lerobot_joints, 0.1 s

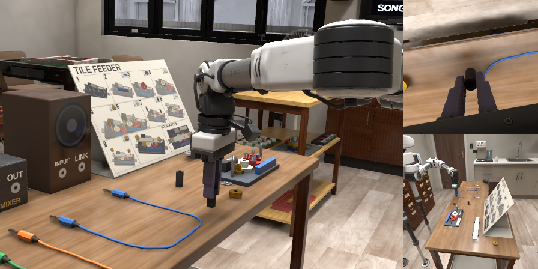R joints -83 98 96 133 88 80 134, 577 106 57, 0 1 -100, 6 100 1, 16. Torso joints 615. Base. Camera 275 961 373, 35 -91 -22, -93 -37 5
{"j1.pos": -82.8, "j2.pos": 98.1, "j3.pos": 96.3, "j4.pos": 132.6, "j5.pos": 88.3, "j6.pos": 80.4, "j7.pos": 134.5, "grip.pos": 15, "t1.pos": 615.0, "forward.pos": 0.0, "left.pos": 0.0, "turn_left.pos": 0.0}

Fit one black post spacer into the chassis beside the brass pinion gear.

{"j1.pos": -78.2, "j2.pos": 101.4, "j3.pos": 90.5, "j4.pos": 133.3, "j5.pos": 82.0, "j6.pos": 82.3, "j7.pos": 116.2, "grip.pos": 0, "t1.pos": 614.9, "forward.pos": 0.0, "left.pos": 0.0, "turn_left.pos": 0.0}
